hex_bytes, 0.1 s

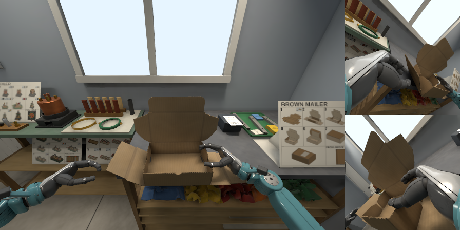R 135 382 341, -100 4 -2, -2 -12 99, 67, tips 23 8 125, 21 91 125, 8 90 125. L -286 385 267, 99 14 9, 9 0 -100, 26, tips 15 -27 125, 21 -67 126, 4 -67 126. Base. Head 0 29. Camera 1259, 0 48 88, 100 0 0

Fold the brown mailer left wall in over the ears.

8008008008008008003AC80B7F480A80180C800800800800800800800800800800BAC800800800800800800800800800800800800800800
